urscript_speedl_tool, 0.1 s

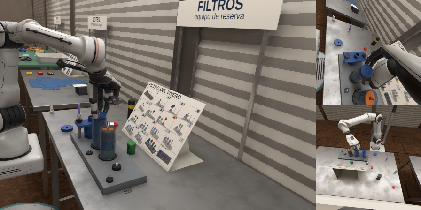R -212 326 890, 0 100 0, 13 0 99, 49, tips 21 31 176, 34 100 178, 9 101 177, -14 61 79, -31 60 72. Base. Camera 507, 3 29 96, 100 -9 0

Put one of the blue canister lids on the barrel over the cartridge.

speedl(in_tool([-0.001, -0.005, 0.030, 0.00, 0.00, 0.00]), a=5)
rq_move(192)
set_thumb([0.000, 0.000, 0.000])
set_index([0.000, 0.000, 0.000])
set_middle([0.000, 0.000, 0.000])
set_ring([0.000, 0.000, 0.000])
set_little([0.000, 0.000, 0.000])
set_base([0.000, 0.000, 0.00])
